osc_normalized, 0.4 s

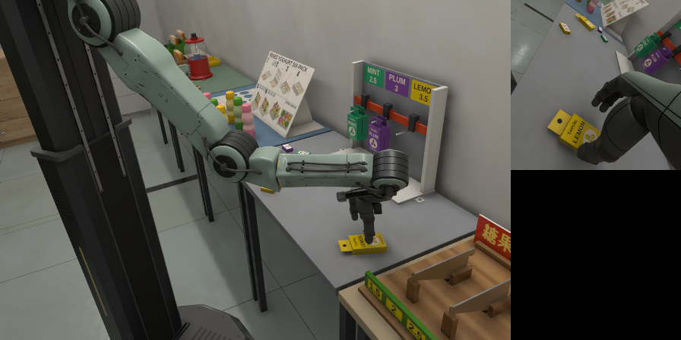R 601 185 66, 2 2 -100, -49 87 1, 74, tips 19 10 149, 31 103 150, 9 103 150, -13 48 80. Base. Camera 808 -652 715, -45 75 -48, 88 47 -10

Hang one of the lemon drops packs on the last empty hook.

[0.002, -0.032, -0.002, -0.017, 0.017, -0.009, -0.30, 0.000, 0.000, 0.000, 0.000, 0.000, 0.000, 0.000, 0.000, 0.000, 0.000, 0.000, 0.000, 0.000, 0.000, 0.000]
